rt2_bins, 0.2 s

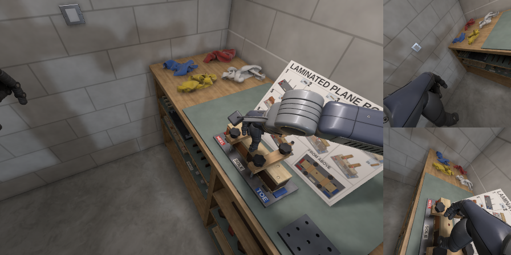R 469 -176 169, 0 0 -100, 100 0 0, 48, tips 15 15 124, 23 78 125, 7 78 125, -10 41 66, -21 39 59. L 402 382 342, 0 0 -100, -100 0 0, 44, tips 15 -6 124, 15 -87 125, 6 -44 74, -10 -40 66, -21 -39 59. Base. Head 0 46. Camera 114 0 592, 69 0 -72, 0 -100 0

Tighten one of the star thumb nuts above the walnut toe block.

0 110 120 126 128 127 190 127 128 128 128 128 128 128 128 128 128 128 128 128 128 128 128 128 128 128 128 128 128 137 128 128 128 128 128 128 128 128 128 128 128 128 128 128 128 128 128 128 128 128
